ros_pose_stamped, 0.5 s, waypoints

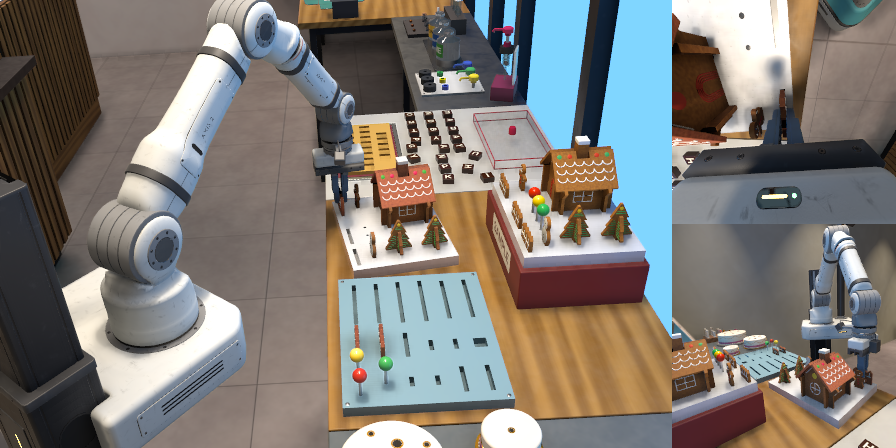R 648 85 39, 0 0 -100, -75 66 0, 7. Base. Camera -429 -853 874, 63 56 -54, 64 -77 -6
pose: {position: {x: 0.6476, y: 0.0851, z: 0.0392}, orientation: {x: 0.411, y: -0.912, z: -0.001, w: 0.002}}
gripper: {position: 0.0066}
base: {forward: 0.0000, left: 0.0000, turn_left: 0.000}

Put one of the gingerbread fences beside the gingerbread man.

pose: {position: {x: 0.6470, y: 0.0847, z: 0.0254}, orientation: {x: 0.411, y: -0.912, z: -0.001, w: 0.002}}
gripper: {position: 0.0000}
base: {forward: -0.0001, left: 0.0000, turn_left: 0.000}
